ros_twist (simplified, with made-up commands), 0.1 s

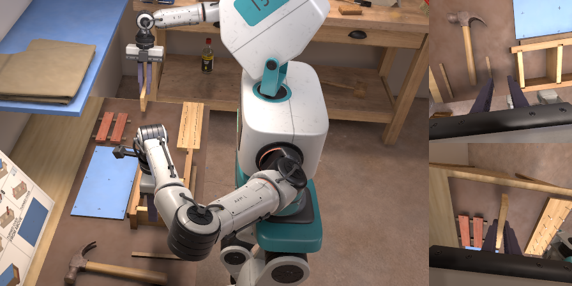R 470 -418 955, 0 26 -97, -100 1 0, 14. L 358 189 1000, 0 0 -100, -2 -100 0, 36. Base. Camera 235 1003 1974, -2 -75 -66, -100 -3 6

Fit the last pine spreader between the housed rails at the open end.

right_twist: {linear: {x: -0.042, y: 0.104, z: 0.100}, angular: {x: 0.00, y: 0.00, z: 0.57}}
right_gripper: {position: 0.000}
left_twist: {linear: {x: 0.000, y: 0.000, z: 0.000}, angular: {x: 0.00, y: 0.00, z: 0.00}}
left_gripper: {position: 0.036}
cmd_vel: {linear: {x: 0.000, y: 0.000}, angular: {z: 0.00}}
